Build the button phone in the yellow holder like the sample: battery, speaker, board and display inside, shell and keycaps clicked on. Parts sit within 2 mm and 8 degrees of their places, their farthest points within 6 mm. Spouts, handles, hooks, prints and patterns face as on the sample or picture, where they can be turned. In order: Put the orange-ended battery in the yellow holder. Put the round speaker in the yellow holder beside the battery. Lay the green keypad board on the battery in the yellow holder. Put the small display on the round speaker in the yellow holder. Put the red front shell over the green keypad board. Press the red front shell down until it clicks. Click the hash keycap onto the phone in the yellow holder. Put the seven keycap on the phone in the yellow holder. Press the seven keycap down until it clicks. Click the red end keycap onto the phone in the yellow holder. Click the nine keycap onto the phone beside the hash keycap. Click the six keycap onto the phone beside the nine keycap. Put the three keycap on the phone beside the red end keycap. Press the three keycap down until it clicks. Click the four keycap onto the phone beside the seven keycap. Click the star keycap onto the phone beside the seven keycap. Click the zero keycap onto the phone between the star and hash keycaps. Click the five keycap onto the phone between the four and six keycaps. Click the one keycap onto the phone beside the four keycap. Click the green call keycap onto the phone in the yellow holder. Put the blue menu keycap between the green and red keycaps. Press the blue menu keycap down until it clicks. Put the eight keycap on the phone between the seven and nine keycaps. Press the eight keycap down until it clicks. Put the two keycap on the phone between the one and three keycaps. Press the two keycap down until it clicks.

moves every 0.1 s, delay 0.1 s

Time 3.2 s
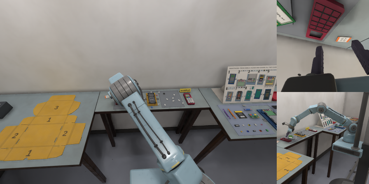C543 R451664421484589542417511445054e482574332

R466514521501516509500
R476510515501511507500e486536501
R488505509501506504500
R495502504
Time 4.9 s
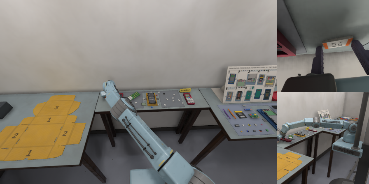C543 R434680435483587547407500465054e476614339

R498501500
R499501500500500500495
hold
hold
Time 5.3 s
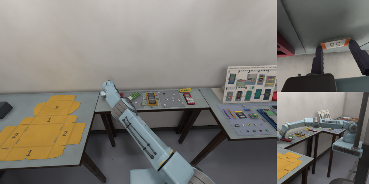C543 R433680435482587547407500464049e476615340

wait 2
R500495499
R502489497
R509484496500497500500
R518484495499493499500
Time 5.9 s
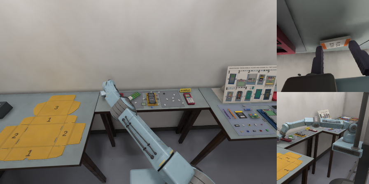C543 R434678434482587547407500464049e475611339

R532483494497488498500
R544483492496483497500
R551484492497480498500
R554486492497478498500
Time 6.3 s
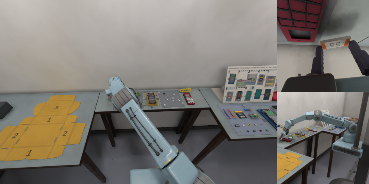C543 R446671432477588541414502449049e482593340

R555488493497478499500
R555492494497478499500
R556496495497477500500
R556499496498477501500
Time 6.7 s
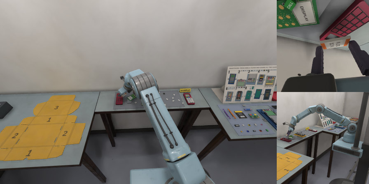C543 R470666429468590529435502424049e503578346

R555502496499477501500
R555503496499477502500
R555503496499478503500
R555504496500478503500
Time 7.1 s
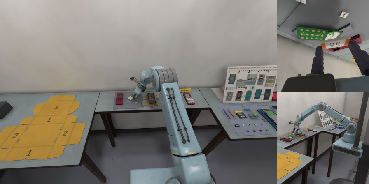C543 R493666427459590515465499406049e526576352

R553504496501479503500
R547503497501481504500
R536503497501486503500
R524503498501491502500
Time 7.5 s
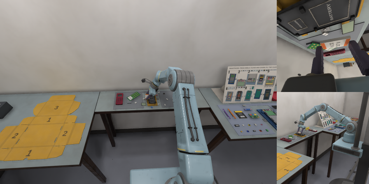C543 R516668425452588502496500400049e545580354

R510501499500495501500
hold
hold
hold
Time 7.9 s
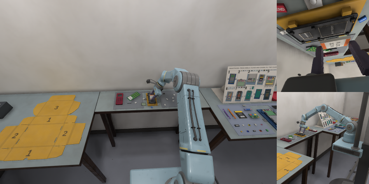C543 R522669424450587497505500400049e550583355

R500503500499501499500
R501508500
R501513500499500499500
R501514500499500499500
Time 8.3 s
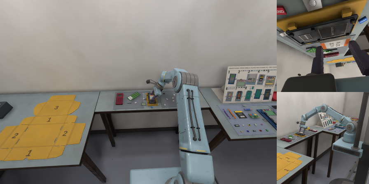C543 R522670424451587497504499400049e549584355

R500511500499500499500
R500506500
R500503500
R500502500500500500510
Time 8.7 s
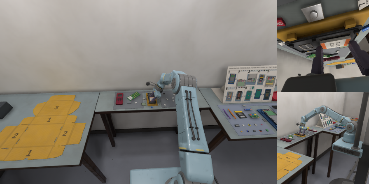C543 R522675424452588496504498400049e549587357

R500501500500500500505
hold
hold
hold
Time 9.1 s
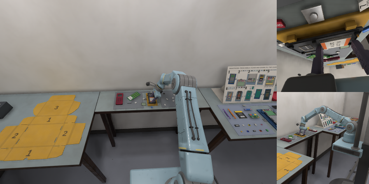C543 R522675424452588496504498400054e549587357

hold
R500494500
R499490501
R499490500
R500494498
